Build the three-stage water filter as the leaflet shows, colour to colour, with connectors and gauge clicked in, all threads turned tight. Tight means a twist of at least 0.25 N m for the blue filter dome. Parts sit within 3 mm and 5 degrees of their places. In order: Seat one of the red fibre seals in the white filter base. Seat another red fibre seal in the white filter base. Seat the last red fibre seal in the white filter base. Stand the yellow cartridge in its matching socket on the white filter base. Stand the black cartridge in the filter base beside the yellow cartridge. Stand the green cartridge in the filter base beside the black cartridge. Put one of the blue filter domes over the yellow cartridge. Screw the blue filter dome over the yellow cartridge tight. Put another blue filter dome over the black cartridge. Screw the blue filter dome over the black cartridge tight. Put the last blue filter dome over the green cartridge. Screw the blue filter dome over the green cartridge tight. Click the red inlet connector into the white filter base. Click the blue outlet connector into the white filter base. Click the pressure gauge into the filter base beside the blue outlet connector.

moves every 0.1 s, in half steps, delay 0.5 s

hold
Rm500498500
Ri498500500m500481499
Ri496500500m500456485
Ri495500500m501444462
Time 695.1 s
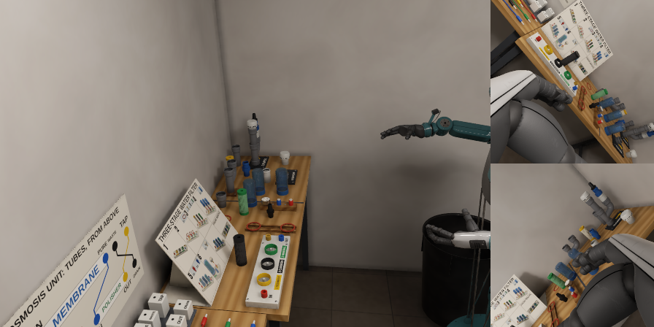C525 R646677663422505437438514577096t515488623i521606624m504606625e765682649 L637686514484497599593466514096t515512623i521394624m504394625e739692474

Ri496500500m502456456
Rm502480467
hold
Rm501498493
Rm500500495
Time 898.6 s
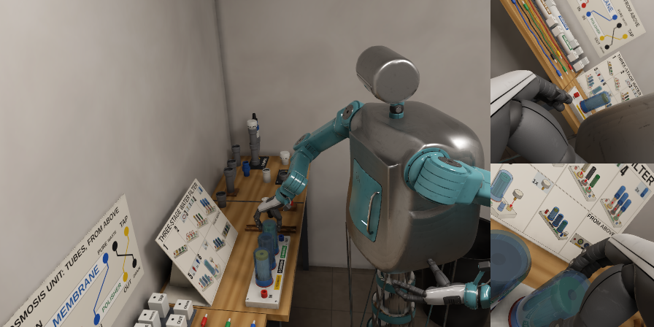C525 R503719573500600499411501545051t511514624i525579625m507580625e549668632 L597699474462497592587466535096t515512623i521394624m504394625e670655488

R500462500t500498500i500502500m500502500
R500448500t500497500i500504500m500504500
R500446500t502495500i499505500m500504500
Rt504496500m499503500
R500500500t504498500m499501500
R500510500
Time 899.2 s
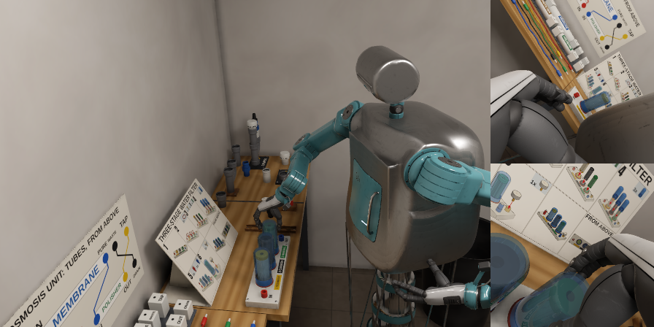C525 R503716573500600499411500546056t510511624i525581625m507582625e548667632 L597699474462497592587466535096t515512623i521394624m504394625e670655488

hold
hold
hold
Re512518493
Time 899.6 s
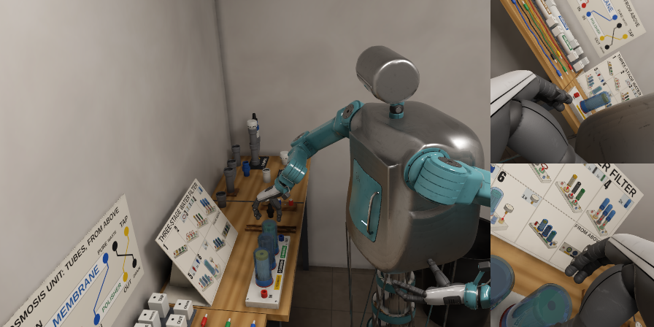C525 R503708573500600499411500546064t512507624i524585625m507586625e546666632 L597699474462497592587466535096t515512623i521394624m504394625e670655488

Re531542484
Re542556476
Re545558471
Re547558463
Re549556457
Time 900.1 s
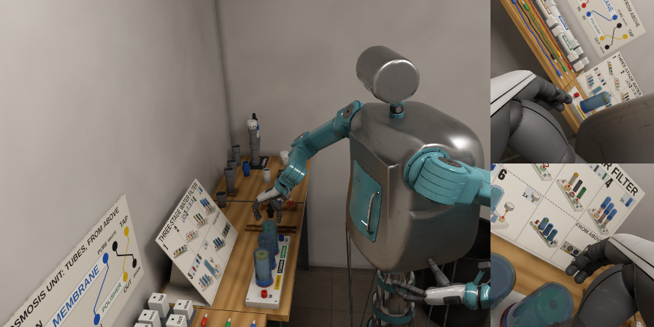C525 R503709573500600499411500546064t514507624i524586625m507586625e546666632 L597699474462497592587466535096t515512623i521394624m504394625e670655488

Re551554452
Re551552443
Re550550437
Re540536447
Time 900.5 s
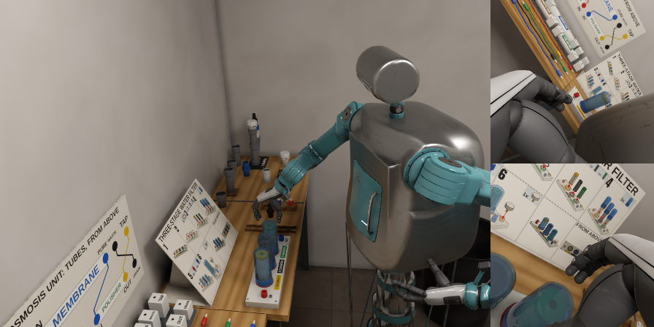C525 R503709573500600499411501546064t514507624i524586625m507586625e554676628 L597699474462497592587466535096t515512623i521394624m504394625e670655488

hold
hold
hold
Rt501500500i500501500
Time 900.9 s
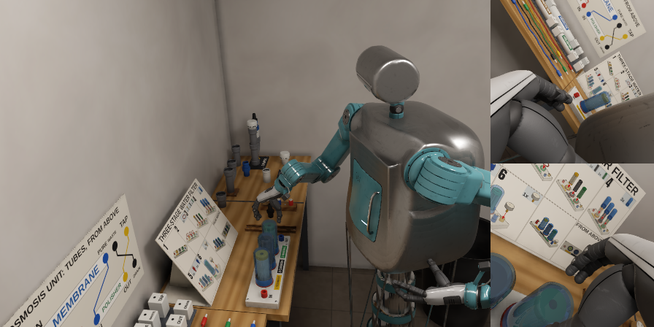C525 R503709573500600499411501546064t514507624i524586625m507586625e567690614 L597699474462497592587466535096t515512623i521394624m504394625e670655488

Rt500497501i498505501m499490497
Rt500490501i495512501m498473486
Rt501485500i494516500m499463467
Rt501485498i494514498m500468456
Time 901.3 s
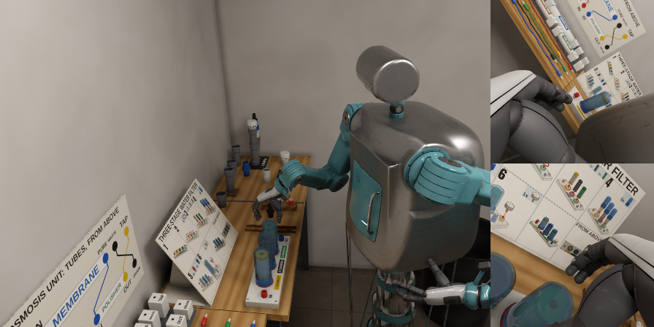C525 R503709573500600499411501546064t514507624i524586625m507586625e570692611 L597699474462497592587466535096t515512623i521394624m504394625e670655488

Ri496508498m501483467
Ri497503499
Rm501498493
Rt500499500i499500500m501500495
R500498508500502500500t500509501i500496501
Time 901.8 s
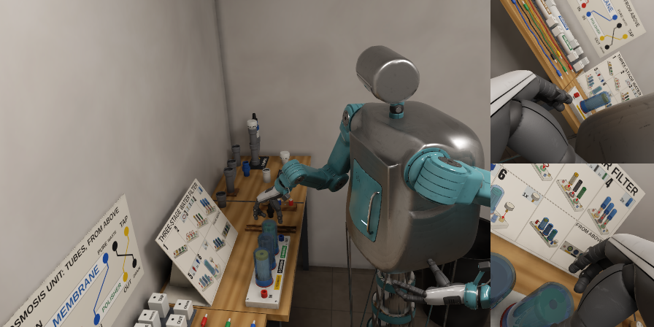C525 R503709573500600499411501546067t515495625i519600626m505554603e570692611 L597699474462497592587466535096t515512623i521394624m504394625e670655488

R502494530500504500500t500515501i500491501m500500498
R503488557500508500500t500512501i500489501
R504484582500510500500t500510500i500487500
R505480597500512500500t500504499i500487500
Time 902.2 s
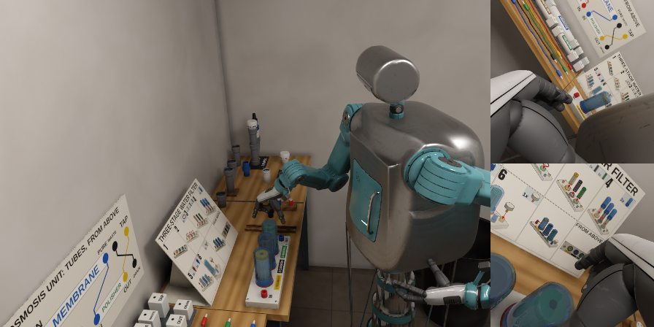C525 R503709573500600499411500546071t515488623i515605624m506543577e570692611 L597699474462497592587466535096t515512623i521394624m504394625e670655488

R505478603502514501500t500502498i500487500
R505478603502514501500t500507499i500487500
R509484604500514500500t500512500i500488500
R513492603500514500500t500512500i500495500
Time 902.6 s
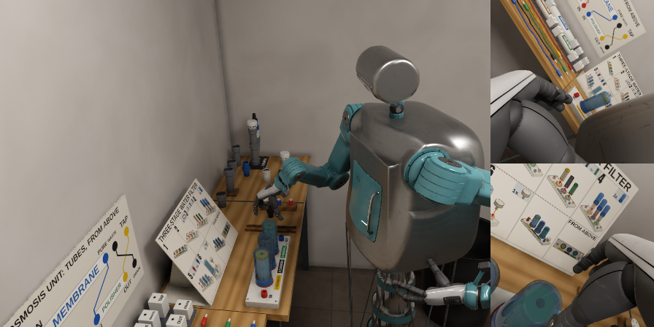C525 R503707581500600499413501550053t515501626i515595625m506544574e573690617 L597699474462497592587466535096t515512623i521394624m504394625e670655488

R522506601502514499500t500511500i500496500
R529520597502514499500t500502500i500496500e567478527
R538536589502514501500t500498500i499500500e579480515
R544546583502514501500t500502500i500499500
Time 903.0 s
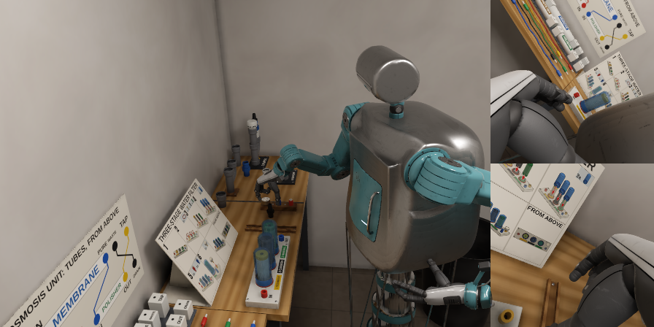C525 R504703603499600499419500558039t515507624i515579625m506544574e581685628 L597699474462497592587466535096t515512623i521394624m504394625e670655488

R549554578502512501500t500507499i500495499
R550558574502512501500t500501500i500499500
R551562572502512501500t500502500i500499500
R549560571500512500500i500503501
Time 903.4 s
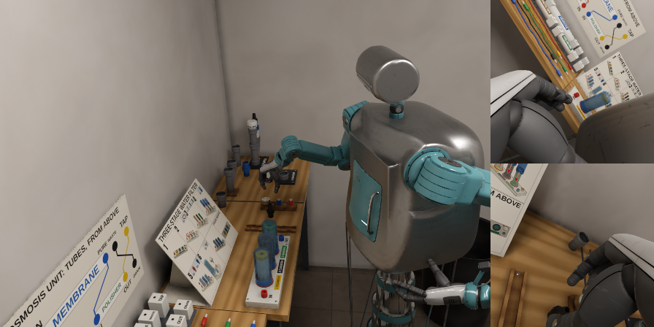C525 R508704622500600499424501565026t515518624i515574625m506544574e590681633 L597699474462497592587466535096t515512623i521394624m504394625e670655488

R547558569500512500500
R541550561502510501500
R531538546502508501500
R521524529
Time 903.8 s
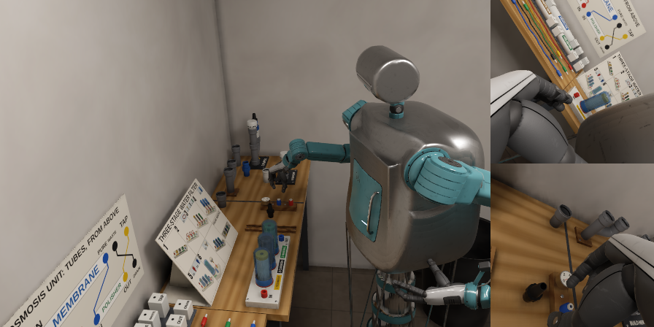C525 R519717641500600500431500572022t515520624i515571625m506543574e611678631 L597699474462497592587466535096t515512623i521394624m504394625e670655488

R509512513
hold
hold
hold
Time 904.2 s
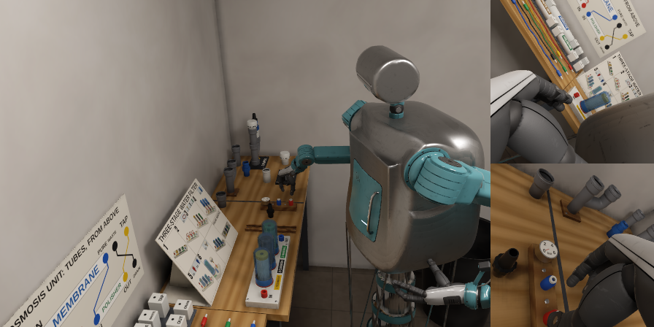C525 R529728654500600500437500578023t515520624i515573626m506543574e618677628 L597699474462497592587466535096t515512623i521394624m504394625e670655488

hold
R500518500i500499500e498502501
R500536500500502500500t500506499i500493499m500500499e495506496
R502546501t500502500i500497500m500500501e492512490
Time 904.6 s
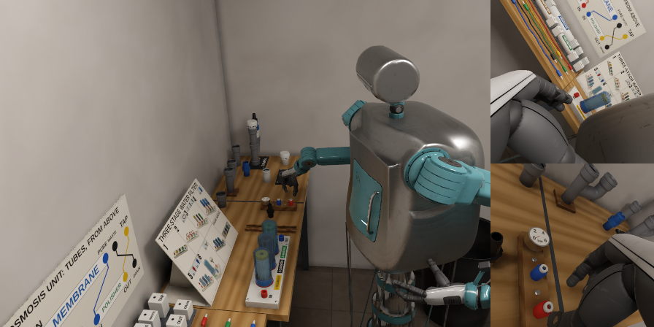C525 R530730657500600500438500578023t515520624i515573626m506543574e619677628 L597699474462497592587466535096t515512623i521394624m504394625e670655488

R501546498t500506499i500494499m500500499
R501540498t500512498i501488497m500500497
R500528500t500500501i500501500m500501500
R500512500m500500501
R500504500t500493502i499508502
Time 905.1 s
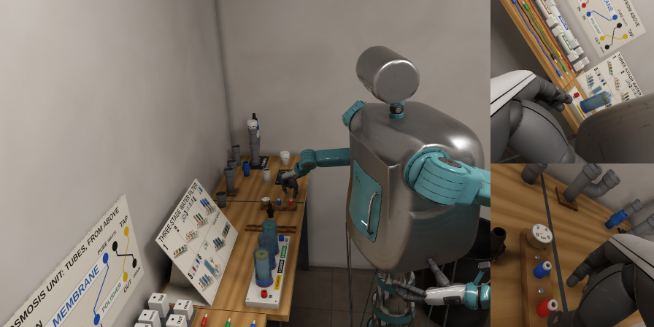C525 R530734657500600500438500579022t515521624i515572626m506543574e618677628 L597699474462497592587466535096t515512623i521394624m504394625e670655488

Rt500497500
R500500500
Rt500506500i500496500
Rt500512500i500490500
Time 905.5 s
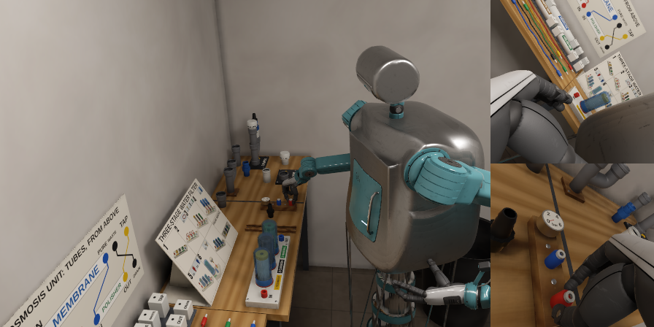C525 R531743657500600500439500579011t515528624i516565624m506544572e617680625 L597699474462497592587466535096t515512623i521394624m504394625e670655488

Rt500510500i501488500
Rt500509498i501490498m500500499
Rt501518493i503481492m500500497
Rt503529487i505471486
R500496500t504531486i506471486m500500497
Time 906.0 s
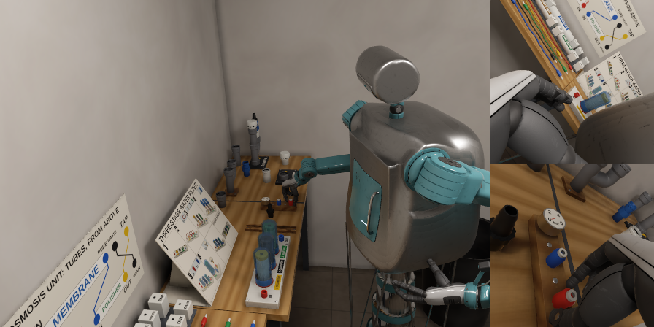C525 R531743657500600500439500579015t515526625i515569626m506543574e617680625 L597699474462497592587466535096t515512623i521394624m504394625e670655488

R500478500m500500497
R498456499m500500497
R492438492m500500497
R481430480501498498500m500500497
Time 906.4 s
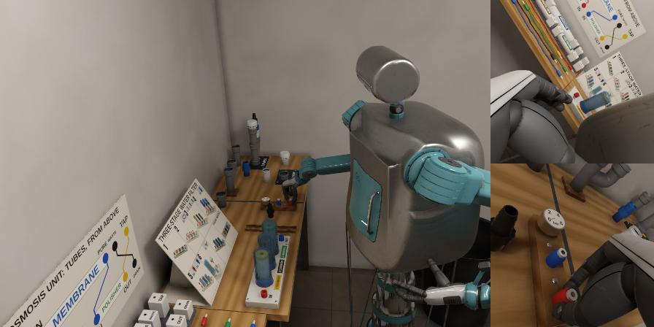C525 R531743657500600500439500579005t515532624i515561625m506544572e617680625 L597699474462497592587466535096t515512623i521394624m504394625e670655488

R462432465501492498500
R447436452498486499500m500500497e460494531
R439438442498482499500
R436436439500482500500m500500497
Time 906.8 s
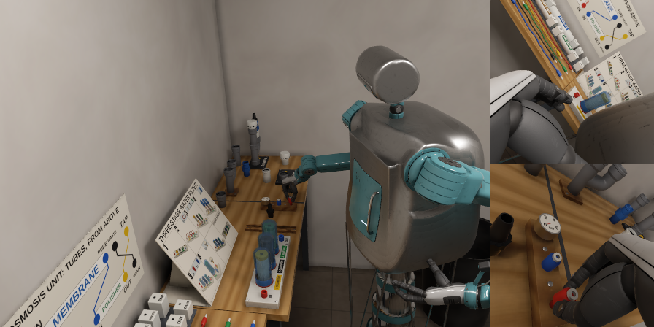C525 R530737657500600500439499579004t516533624i515561625m507544569e618678627 L597699474462497592587466535096t515512623i521394624m504394625e670655488

R434436438500484500500
R434436438500486500500
R436436439500484500500m500501499
R436438437498484499500
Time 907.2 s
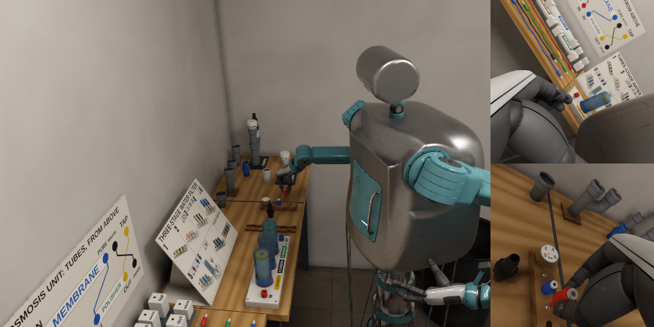C525 R522722649500600500433500574004t516533624i515561625m507544566e610677632 L597699474462497592587466535096t515512623i521394624m504394625e670655488

R440442430498486499500
R447448421500486500500
R458458410500482500500e417496492
R471470401498478499500
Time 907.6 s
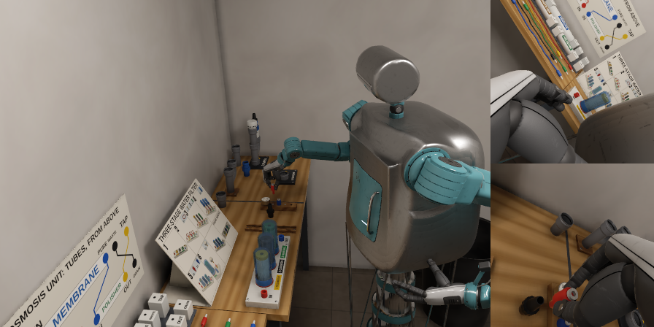C525 R508709635500600501425500566004t516533624i515561625m507544563e594678637 L597699474462497592587466535096t515512623i521394624m504394625e670655488

R483484396498476499500
R493494390499474502500
R497498389499476502500
R499498390498476499500
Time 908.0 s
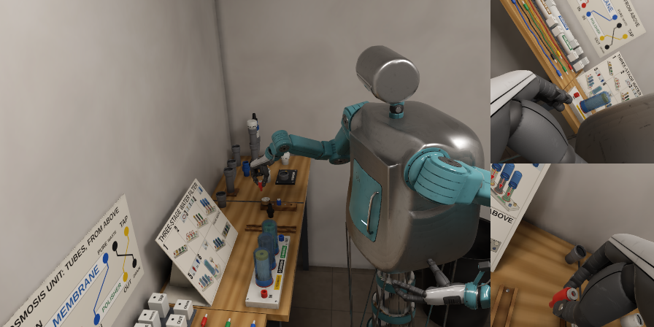C525 R496697620500600501418500557004t516533624i515561625m507545563e574677636 L597699474462497592587466535096t515512623i521394624m504394625e670655488

R499500390498478499500
R501500390498478499500
R501500390500478500500
R501500390500478500500
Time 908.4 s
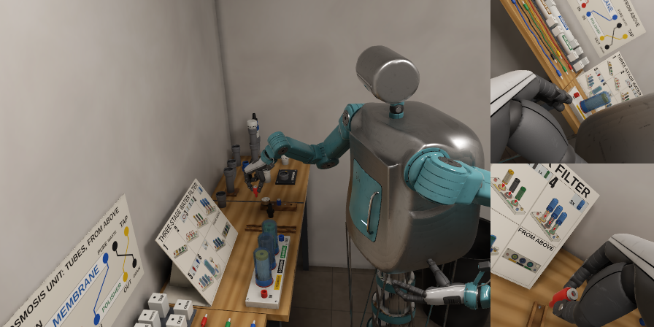C525 R493694597500600501409499542004t516533624i515561625m507545563e563680628 L597699474462497592587466535096t515512623i521394624m504394625e670655488

R499500390498478499500
R499500390498478499500e462502434
R501500390498478499500
R501500390500478500500
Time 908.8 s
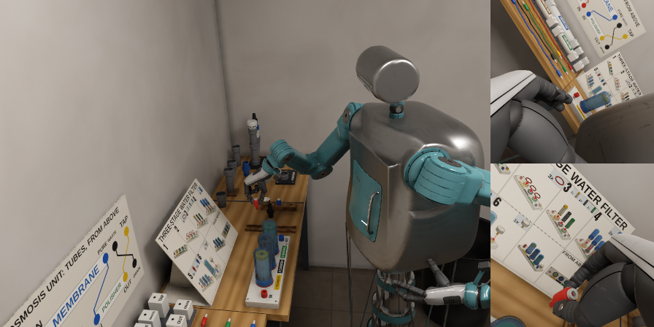C525 R493694574500600500404500527004t516533624i515561625m507545563e553684615 L597699474462497592587466535096t515512623i521394624m504394625e670655488

R501500392499476502500
R499502396498474501500
R500510409498476499500e471482461
R501522421498480499500e465474482
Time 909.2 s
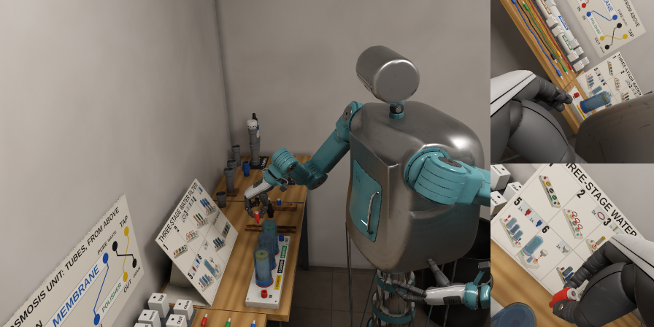C525 R493694550500600501401500511004t516533624i515561625m507545563e545685600 L597699474462497592587466535096t515512623i521394624m504394625e670655488

R499544435498488499500e478482490
R500568448e502502486
R500588469
R500602485
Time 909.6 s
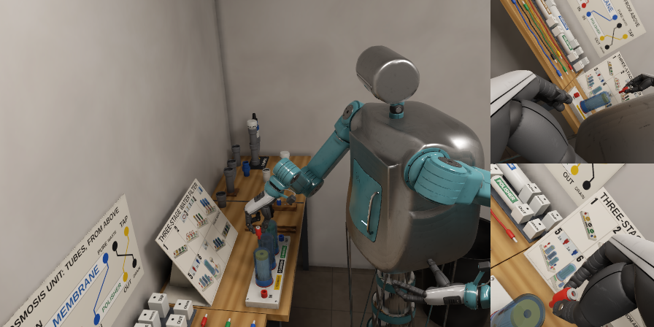C525 R494694528500600500400500493004t516533624i515561625m507545563e540683587 L597699474462497592587466535096t515512623i521394624m504394625e670655488

R501604498
R501596502
R501572502
R500548500
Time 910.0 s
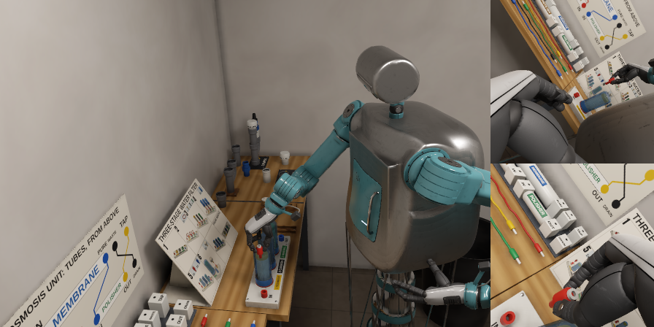C525 R493705515500600500401500486004t516533624i515561625m507545563e539682584 L597699474462497592587466535096t515512623i521394624m504394625e670655488

R500524500
hold
hold
hold
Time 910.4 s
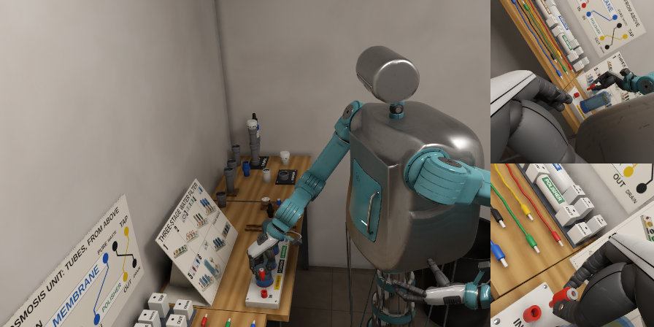C525 R494726514500600500401500486004t516533624i515561625m507545563e545687586 L597699474462497592587466535096t515512623i521394624m504394625e670655488

R500500500
R502504501501500504500e497498503
R504510501502500509500
R502510499502500509500
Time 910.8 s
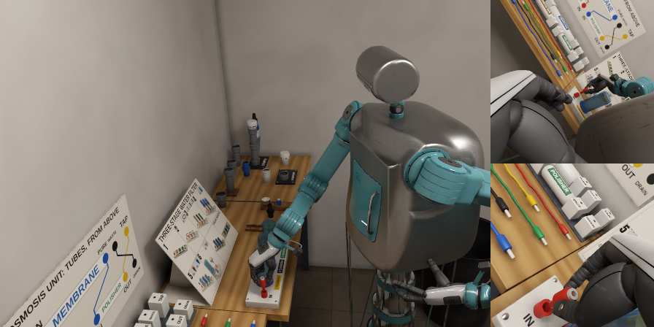C525 R494730514500600500401500486004t516533624i515561625m507545563e546687586 L597699474462497592587466535096t515512623i521394624m504394625e670655488

R502510499
R500510500
R500512500
R500512500
R500510500
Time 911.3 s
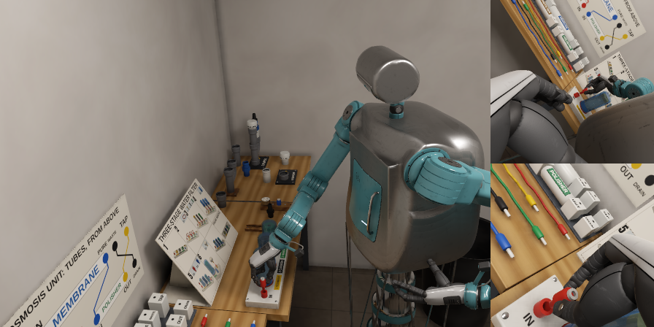C525 R494731514496600501401496486004t516533624i515561625m507545563e546688586 L597699474462497592587466535096t515512623i521394624m504394625e670655488

R500510500
R500510500
R500510500
R500510500
